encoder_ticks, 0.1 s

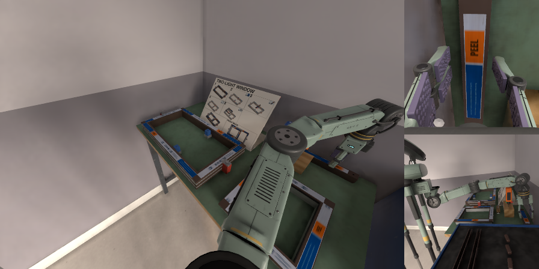R joints 8 101 89 50 -95 -91 61, 810 -388 58, 11 -6 -99, -86 50 -12, 52. Torso joints 613. Base. Camera 238 29 506, 75 27 -61, 33 -94 0
2143,3198,3066,2619,971,1009,2746,52,613,0,0,2048

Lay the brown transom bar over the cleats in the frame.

2134,3177,3069,2640,983,1026,2735,52,613,0,0,2048
